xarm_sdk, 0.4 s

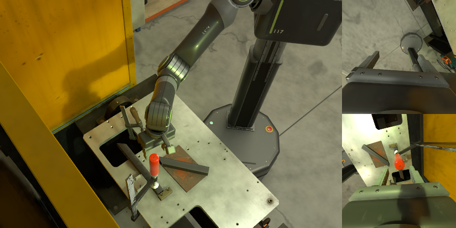R 612 -459 325, 8 -4 -100, 62 -78 8, 58. L 311 319 563, 0 0 -100, 0 -100 0, 110. Camera 1143 -388 1421, -53 -3 -85, -11 99 4
right.set_servo_cartesian([612.0, -458.6, 324.8, 175.7, -2.2, 38.3])
right.set_gripper_position(447)
left.set_servo_cartesian([310.8, 319.1, 562.6, -179.9, 0.1, 0.0])
left.set_gripper_position(850)

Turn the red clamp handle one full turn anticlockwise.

right.set_servo_cartesian([611.8, -459.4, 326.0, 175.8, -2.2, 36.7])
left.set_servo_cartesian([310.9, 319.3, 562.6, -180.0, 0.1, 0.0])
